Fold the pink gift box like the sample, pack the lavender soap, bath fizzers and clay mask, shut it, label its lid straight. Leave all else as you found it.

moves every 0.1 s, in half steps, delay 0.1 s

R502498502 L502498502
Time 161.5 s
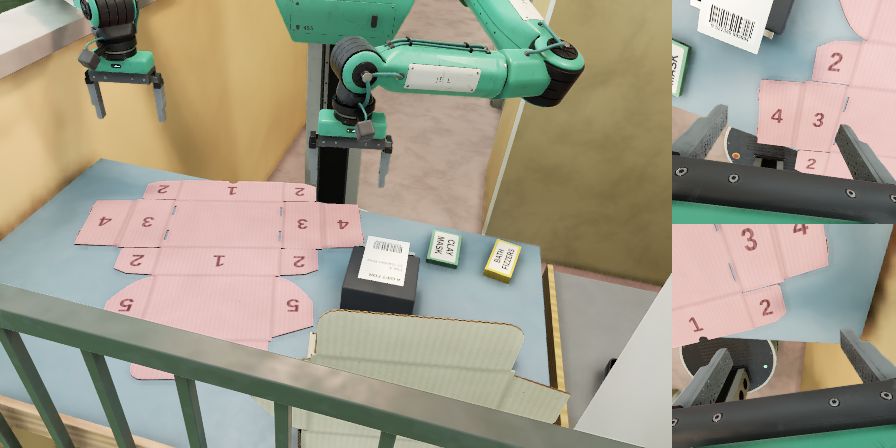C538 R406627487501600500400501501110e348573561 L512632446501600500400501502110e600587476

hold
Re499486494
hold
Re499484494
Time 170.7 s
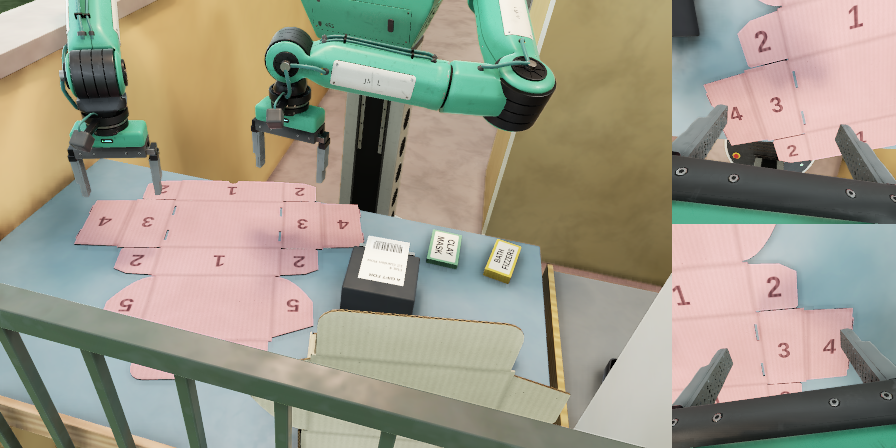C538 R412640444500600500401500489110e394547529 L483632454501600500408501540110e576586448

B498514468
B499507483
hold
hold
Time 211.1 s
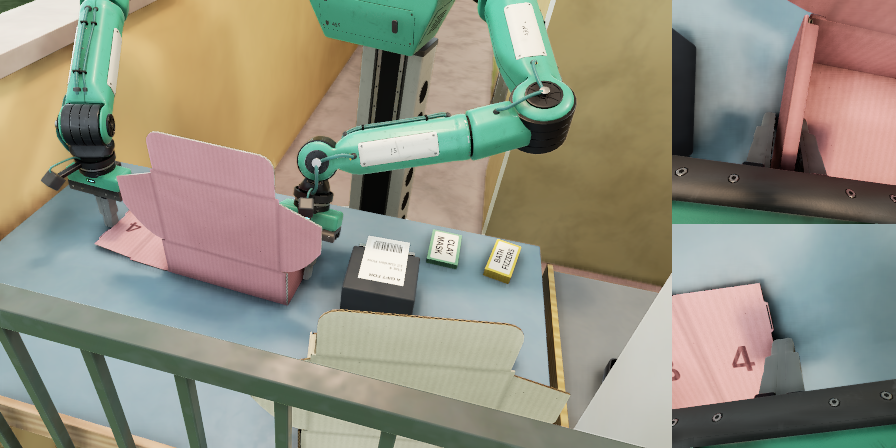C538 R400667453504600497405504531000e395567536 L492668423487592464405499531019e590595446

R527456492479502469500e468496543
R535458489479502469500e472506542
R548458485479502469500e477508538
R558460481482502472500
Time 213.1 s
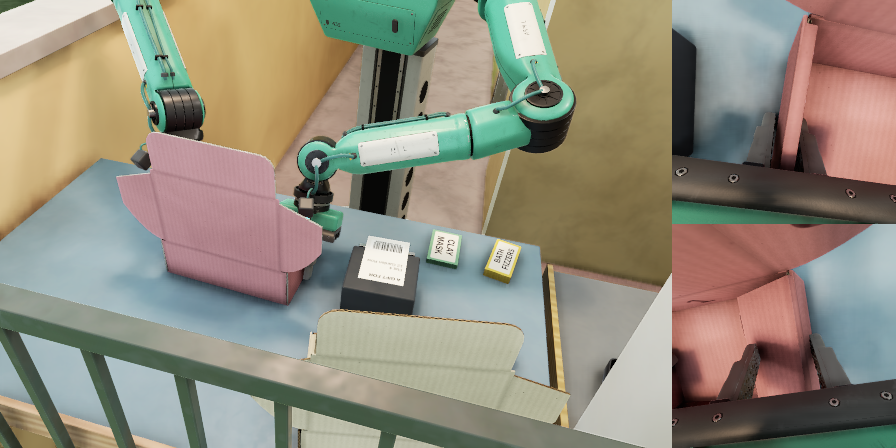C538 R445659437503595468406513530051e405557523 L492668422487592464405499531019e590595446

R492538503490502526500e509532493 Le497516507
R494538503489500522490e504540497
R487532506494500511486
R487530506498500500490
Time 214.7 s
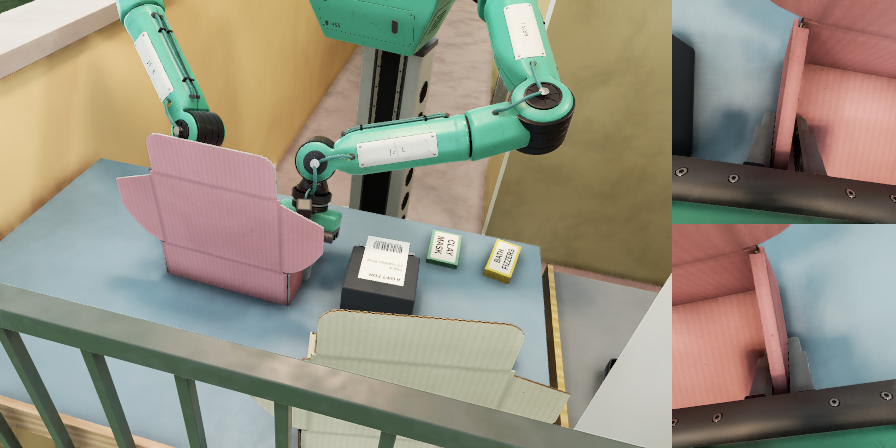C538 R440668438489592463405501530010e405565524 L492668422488593464405499531017e590595446

hold
hold
hold
hold
hold
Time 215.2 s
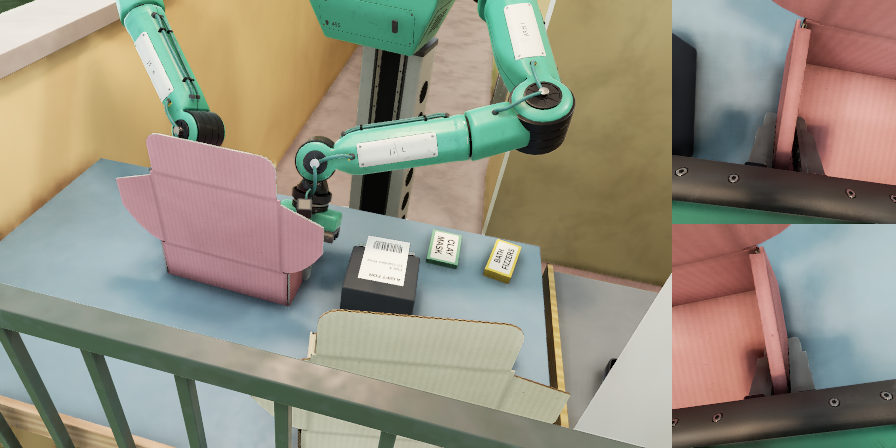C538 R441668438489592463405501530019e405565524 L492668422488593464405500531016e589595446

R501506504498500502500
R500508502498500502497
R496516499496500503500
R493522495496498503500
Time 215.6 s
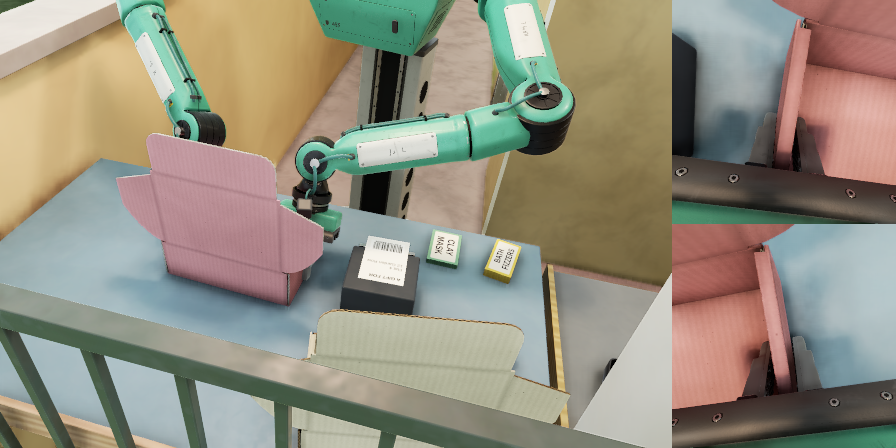C538 R441668438490592462405501530016e405565524 L492668422488593464405500531016e589595446

R492526497
R492530497498500502484 L500506502
R492532497
R493538497
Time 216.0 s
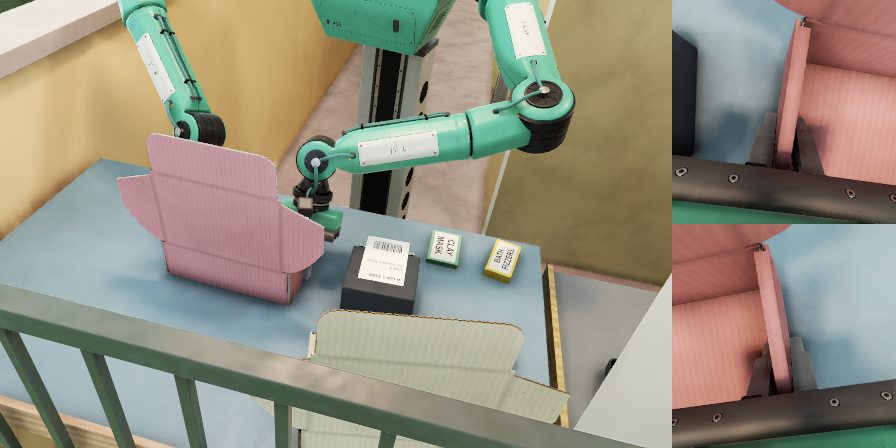C538 R440668437490592462404501530010e405566524 L492668422488592464405500531016e589595446

R495540497
R495544497496498503497e511524492
R495546497
R495546497496500503506
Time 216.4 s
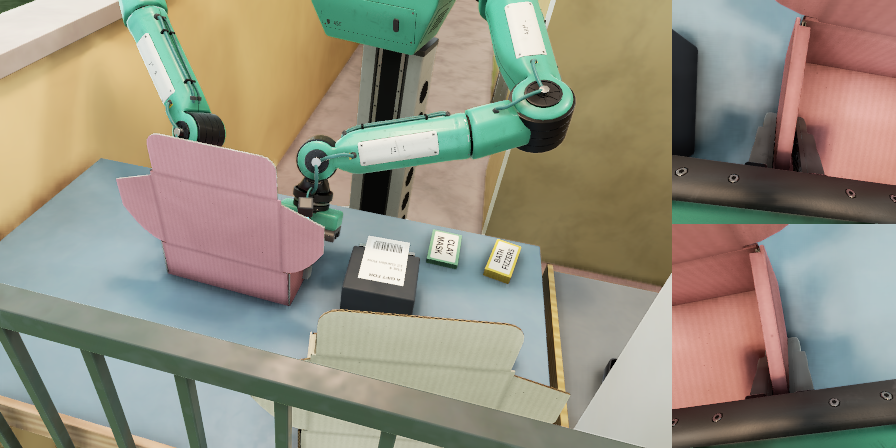C538 R440668438489592462404500529009e406565523 L492668422488592464405499531016e589595446

hold
R495542495
R495542495494500503500
hold
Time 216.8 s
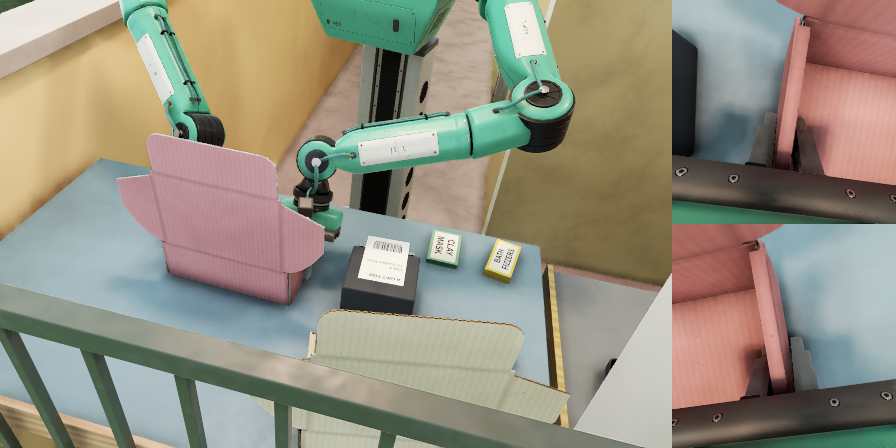C538 R440669438490592463404501529015e406566523 L492668422488592464405499531016e589595446

hold
hold
R495512493493500505521 L503494493496498501520
R495480495 L509478493494498501500
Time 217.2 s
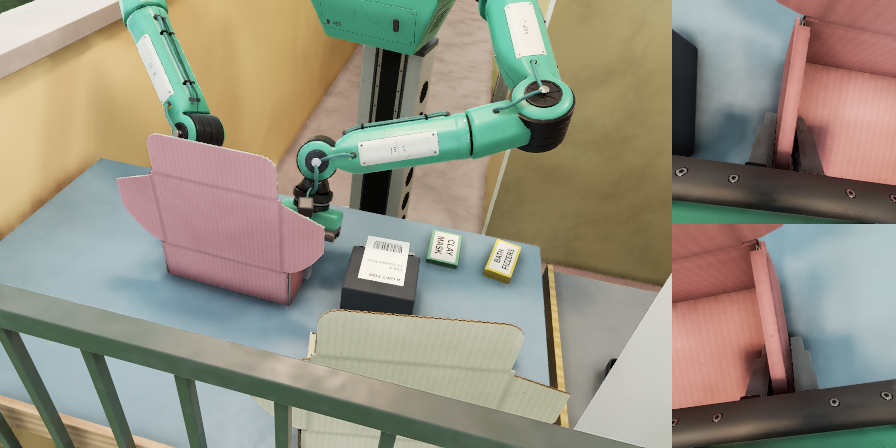C538 R441669438490593463404501528019e406566523 L493667422488592463405500530017e590595446

R499446506494500503500e486464512 L511444506496498501500e512492498
R505416523498500502500e480442517 L510408527500500500540e516458488
R508404527502500500500e483440519 L508394527504500499540e510440482
R499412522e485450520 L510404513506502497540e508448487
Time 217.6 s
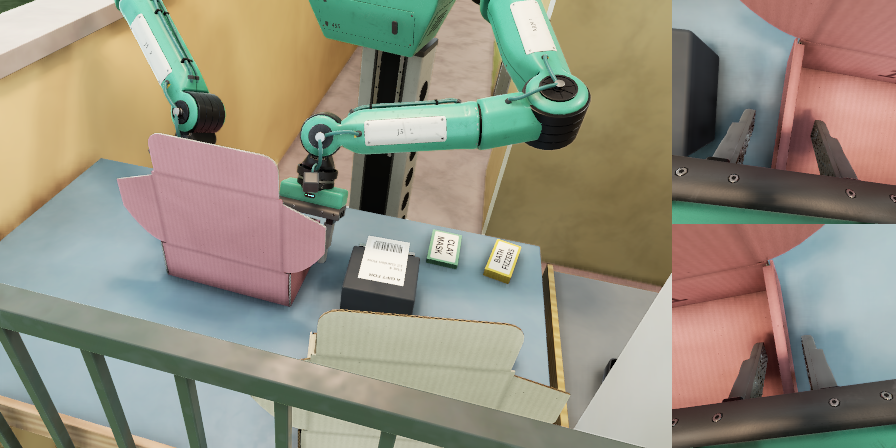C538 R441654440489592463404500528036e402555527 L495651424488592463404500530076e594587444

R473434520e476462530 L540440496513508494522
R449456528e466472543 L581474486523514491500
R437472541498500500500e457484555 L601490485525516490500
R431482551496500503500e455488563 L605494487525516490500
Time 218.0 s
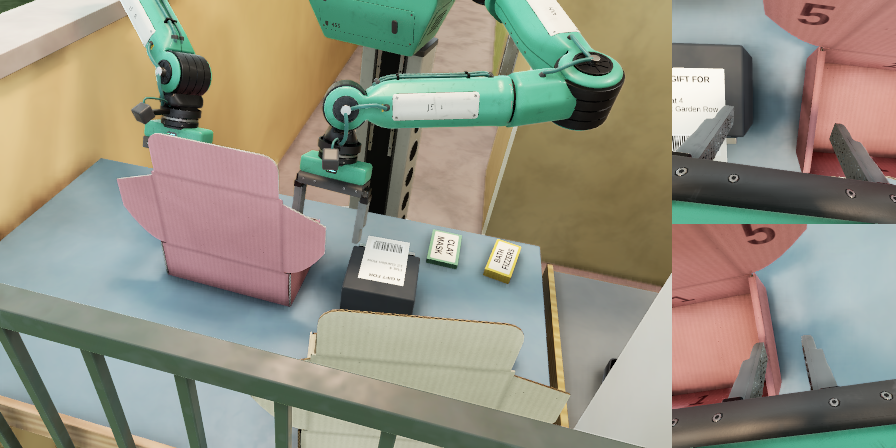C538 R432643446489592463404500528036e394547537 L509643422491597477408501538098e607580444

R425488555e457494565 L603494487525516488500
R430488549496500501500e461498564 L603496483523514489500
R458494530e477500540 L599502473519514491500
R488500512 L595510460515512492500
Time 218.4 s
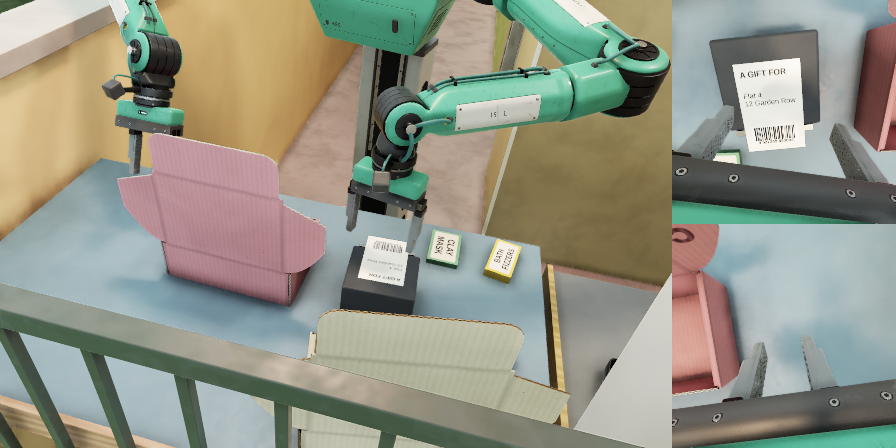C538 R418640456489591460404501528036e386546551 L532642417497600494413500549098e622576448

L587518447509510495500
L580522436506508497500
L573524433502508498500
L569524431498508500500
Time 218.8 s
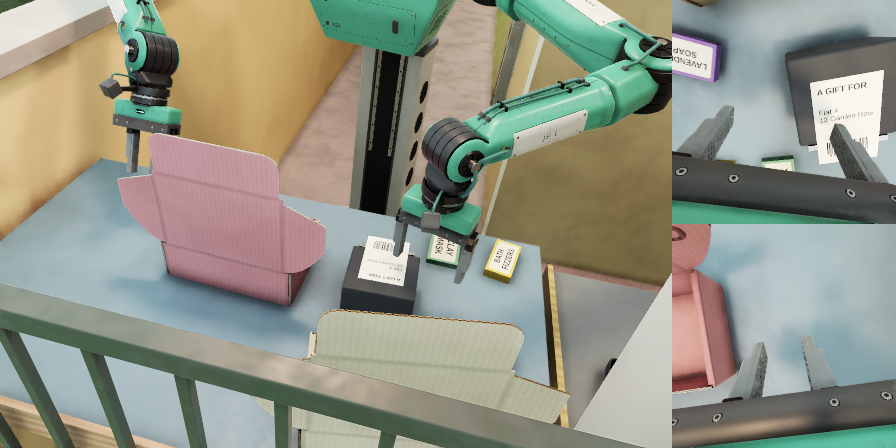C538 R418640456489591460404500528036e386546551 L549647403500600500417500555098e629576451

L569524431498508500500e505504503
R500498502 L571524431500506498500e498500500
L571524431498506498500e491502495
L565522434498506500500
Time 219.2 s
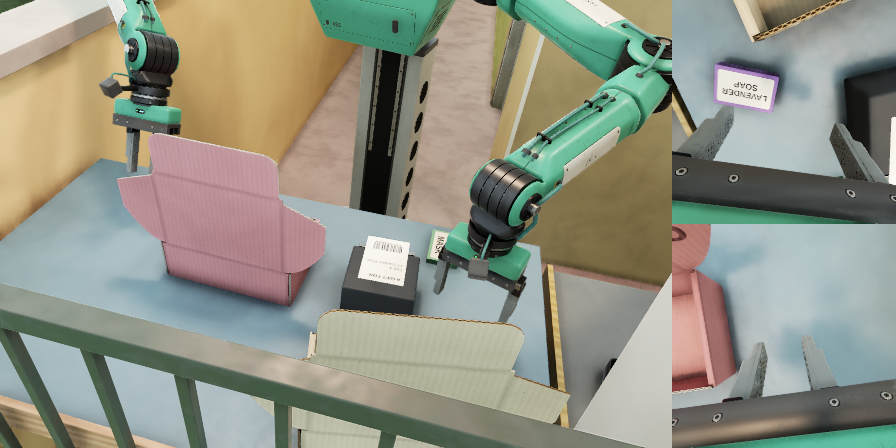C538 R418640456489591460404500528036e386545551 L564653387500600500420500560098e630577452

L539512462498504500500
L513504490
L500498502
hold
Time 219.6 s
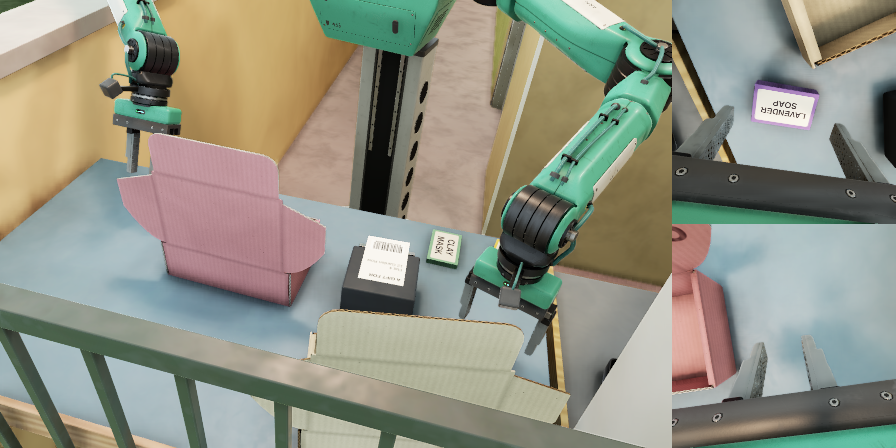C538 R418640456489591460404500528036e386545551 L570655382499600499421500561098e630577452

hold
hold
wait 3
L503530508502500500497
L505562509502500500496
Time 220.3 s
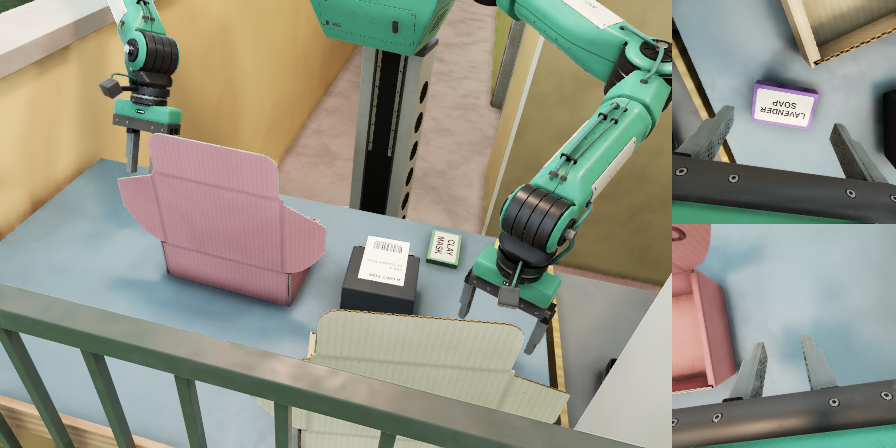C538 R418640456489591460404500528036e386545551 L570655382499600499421500561098e629578452

L503564508502500500497
L501546504
L501528504500500500497
L500516502
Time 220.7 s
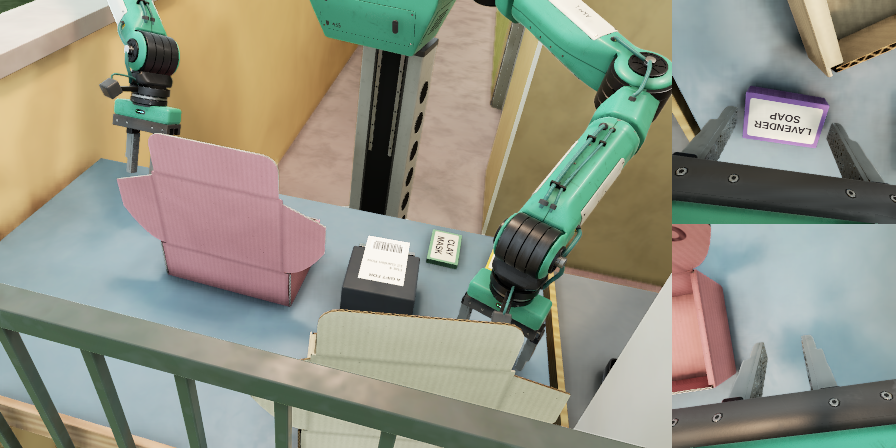C538 R418640456489591460404500528036e386545551 L570668383500600501421499561089e627584452

L498506502498500500497
hold
hold
L500496502500500500497
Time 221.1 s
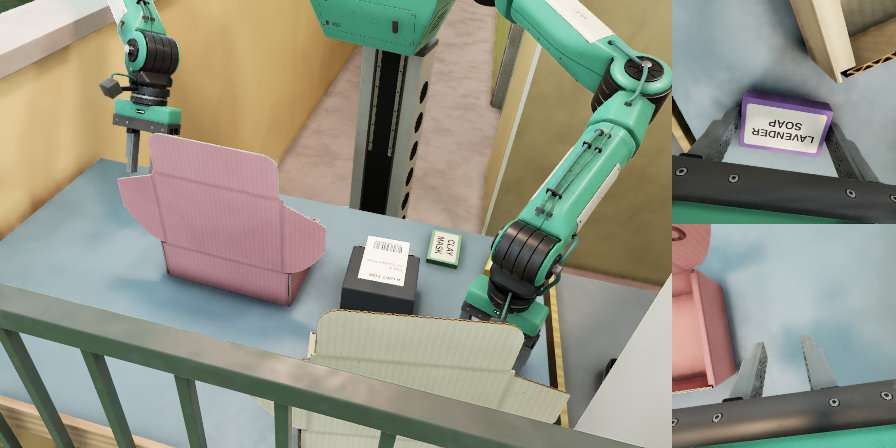C538 R418640456489591460404500528036e386545551 L570670383499600500421500561086e627584452

hold
L500498502500500500497
hold
L498498502500500500497
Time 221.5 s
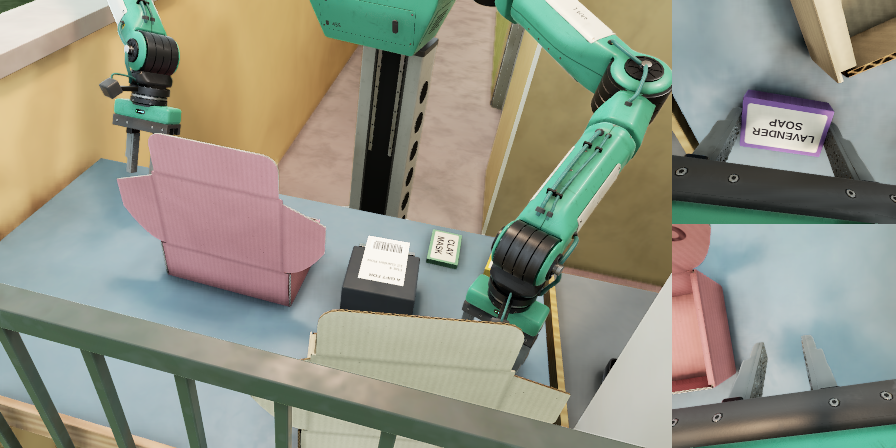C538 R418640456489591460404500528036e386545551 L570670383499600500421499561080e627584452

hold
hold
hold
L500490502
L500478502500500498500
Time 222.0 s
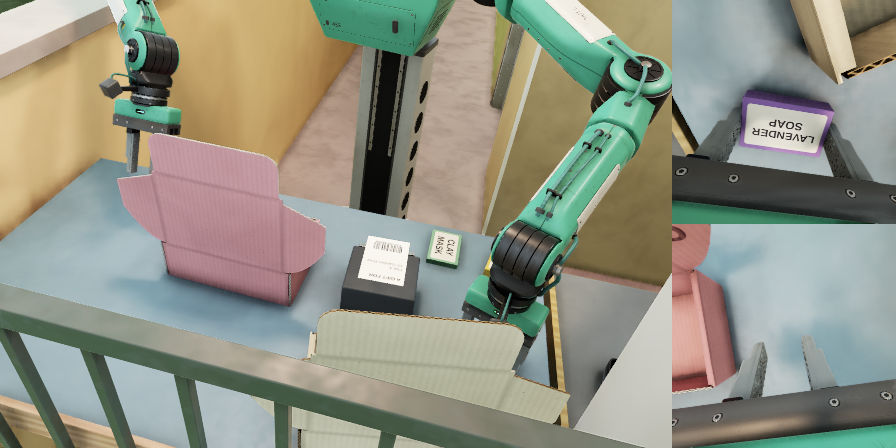C538 R418640456489591460404500528036e386545551 L570670383499600500421499561079e627584452

L498442502
L497408505500498500500e511460494
L495392509500494500500
L486396516500494500500
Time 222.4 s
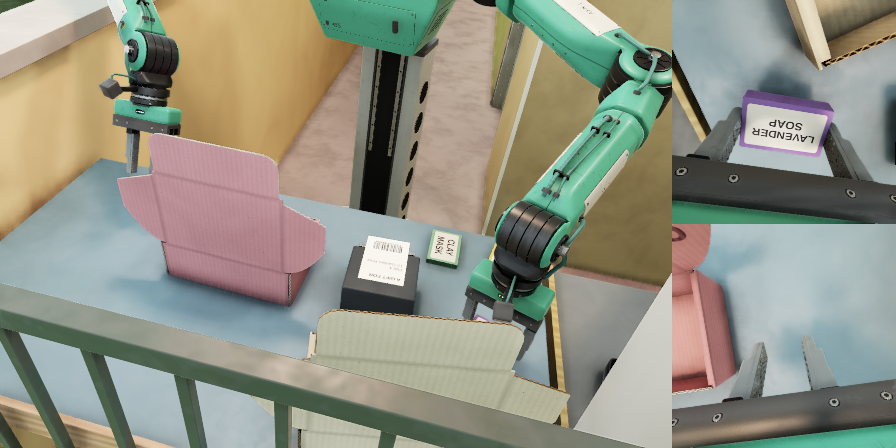C538 R418640456489591460404500528036e386545551 L570655383500600500420500560079e631576452

L465420535500492500500
L441446555500490500500
L429470569500490500500
L426488575502490500500e482498490
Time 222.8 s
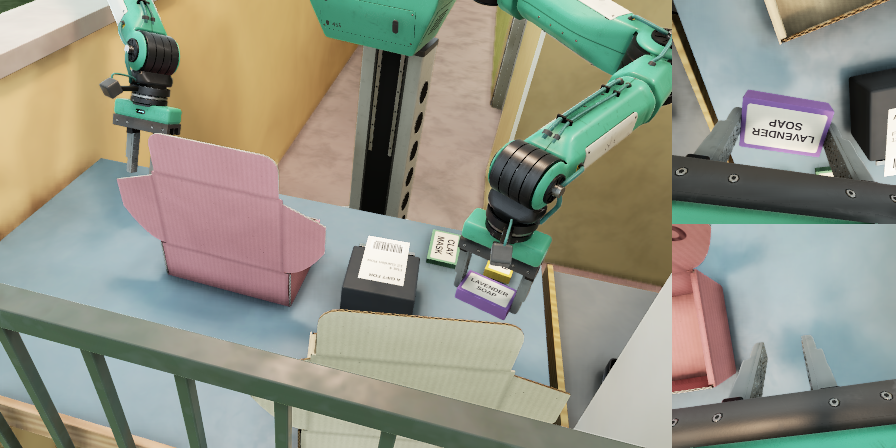C538 R418640456489591460404500528036e386545551 L561640392500600500416500555079e632573452

L424498576502488500500
L422500574500488500500
L420498572500490500500
L417498569500490502500
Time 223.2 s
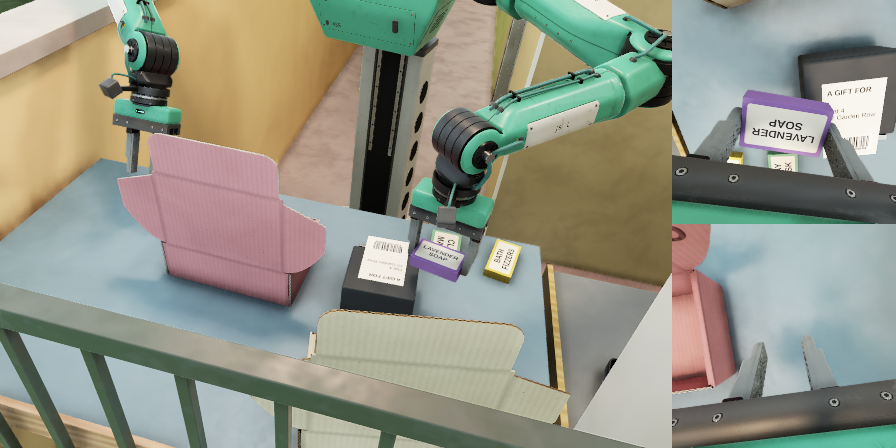C538 R418640456489591460404500528036e386545551 L544640408501600500412501547079e626574449

L411498557500492502500e444506478
L406500548500492500500
L403498538500494500500
L400500533502494500500
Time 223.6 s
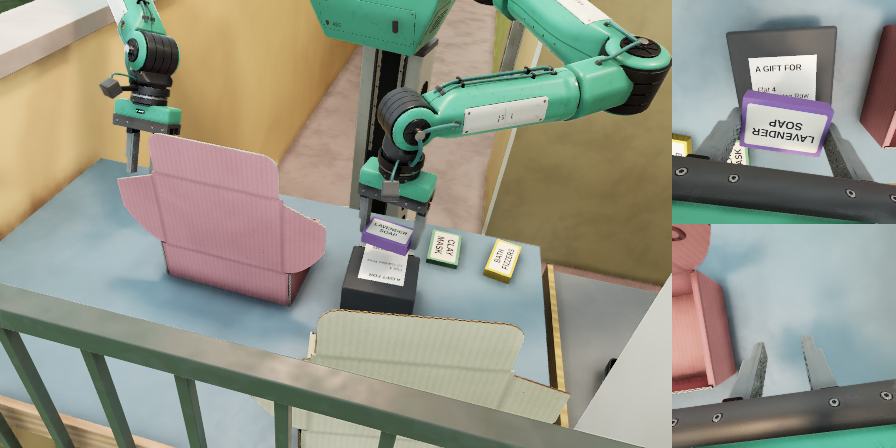C538 R418640456489591460404500528036e386545551 L525640420501600500409501541079e612576445

L399498529500494502500
L399498527500494502500e405508486
L399498527500496500500e402504490
L397498527500496500500e396506495
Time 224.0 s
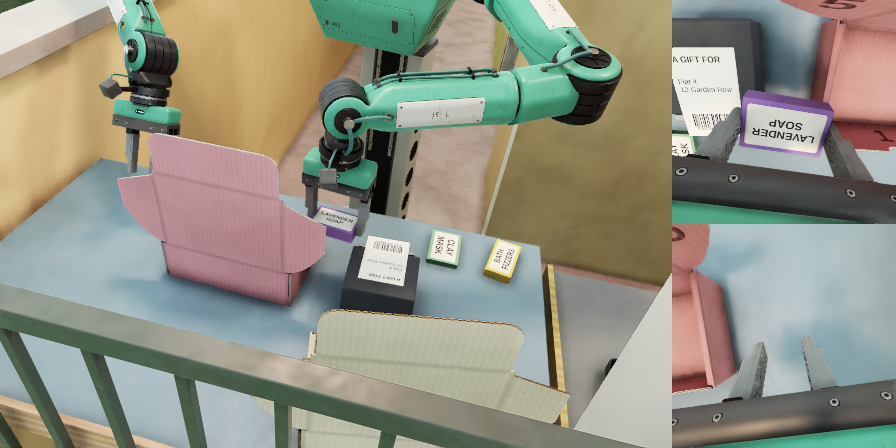C538 R418640456489591460404500528036e386545551 L502640427501600501407500537079e591578442

L399500527500494500500e397506501
L401500527498494502500
L401498529498496502500
L401502529500496500500
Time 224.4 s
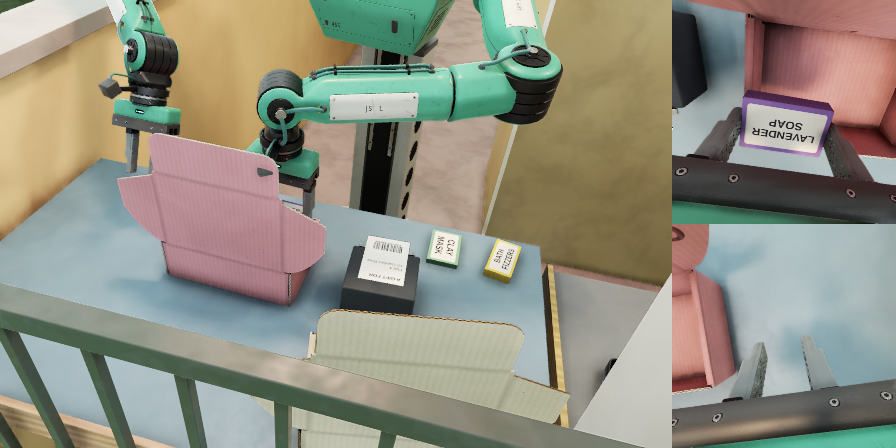C538 R418641456489591460404500528036e386545551 L479641433501600500406500533079e570580443

L404512524500494500500
L416528520
L447560510498498502500e437526527
L480588499498498502500e465538523
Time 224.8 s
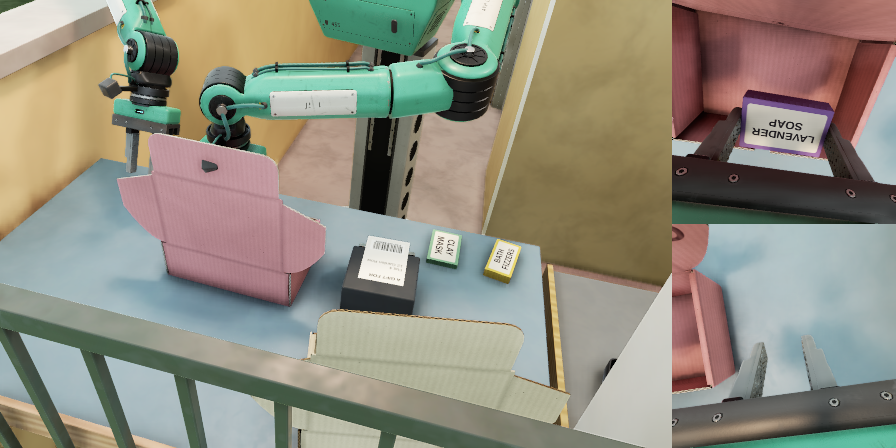C538 R418641456489591460404500528036e386545551 L459646438501600501405501530079e551584449

L501602492e481552523
L505598493e481550523
L504568497e486534518
L502532500e489514510
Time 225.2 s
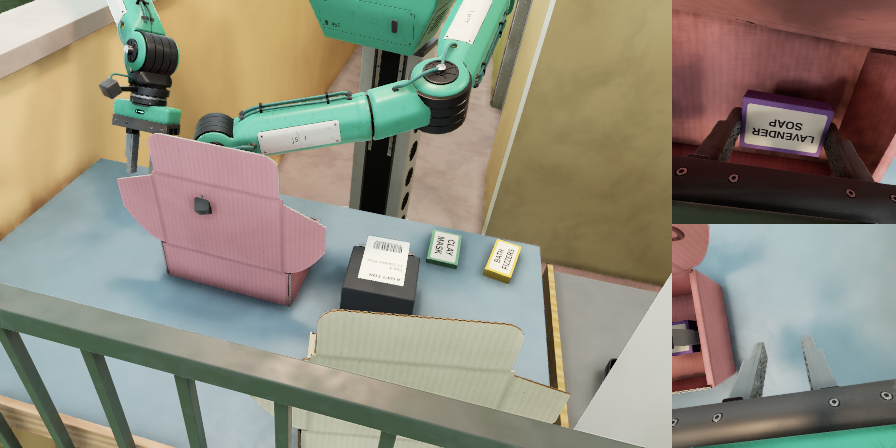C538 R418641456489591460404500528036e386545551 L458667436501600500404500529079e548593453

L504510501e493506505
L504506501500500500512
hold
hold
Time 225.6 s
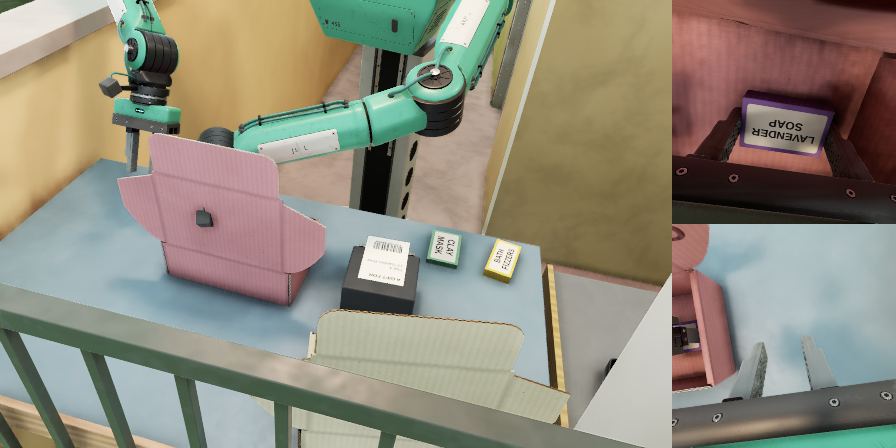C538 R418640456489591460404500528036e386545551 L458670436500600500404500530091e547593454

hold
hold
hold
L502456500
L502410500
